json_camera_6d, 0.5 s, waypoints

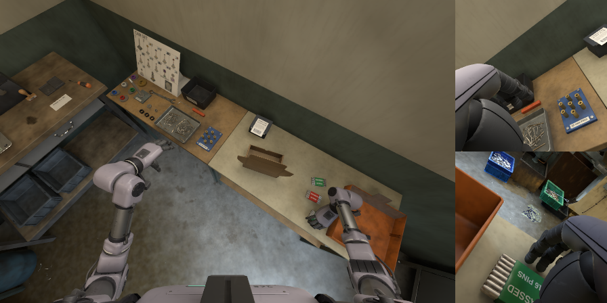R 496 372 838, 0 37 93, -65 71 -28, 61, tips 15 9 124, 24 85 126, 5 85 125, -14 85 122, -36 86 110. L -271 27 657, 8 18 98, -41 90 -13, 96, tips 15 12 123, 26 -105 124, 5 -106 125, -16 -106 122, -40 -102 103. Base. Head 0 69. Camera 932, 0 -36 -93
{"right": {"position": [0.496, 0.372, 0.838], "rotation": [0.762, 0.604, -0.234, -0.648, 0.708, -0.282], "gripper": 0.061, "thumb": [0.015, 0.009, 0.124], "index": [0.024, 0.085, 0.126], "middle": [0.005, 0.085, 0.125], "ring": [-0.014, 0.085, 0.122], "little": [-0.036, 0.086, 0.110]}, "left": {"position": [-0.271, 0.027, 0.657], "rotation": [0.908, 0.392, -0.150, -0.412, 0.902, -0.131], "gripper": 0.096, "thumb": [0.015, 0.012, 0.123], "index": [0.026, -0.105, 0.124], "middle": [0.005, -0.106, 0.125], "ring": [-0.016, -0.106, 0.122], "little": [-0.040, -0.102, 0.103]}, "base": [0.000, 0.000, 0.000], "head": [0.001, 1.200]}

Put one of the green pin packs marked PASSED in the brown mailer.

{"right": {"position": [0.496, 0.373, 0.837], "rotation": [0.767, 0.598, -0.233, -0.642, 0.712, -0.283], "gripper": 0.050, "thumb": [0.015, 0.015, 0.124], "index": [0.024, 0.080, 0.126], "middle": [0.005, 0.079, 0.125], "ring": [-0.014, 0.079, 0.122], "little": [-0.035, 0.081, 0.110]}, "left": {"position": [-0.271, 0.026, 0.657], "rotation": [0.908, 0.392, -0.150, -0.412, 0.902, -0.132], "gripper": 0.096, "thumb": [0.015, 0.012, 0.123], "index": [0.026, -0.105, 0.124], "middle": [0.005, -0.106, 0.125], "ring": [-0.016, -0.106, 0.122], "little": [-0.040, -0.102, 0.103]}, "base": [0.000, 0.000, 0.000], "head": [-0.002, 1.200]}
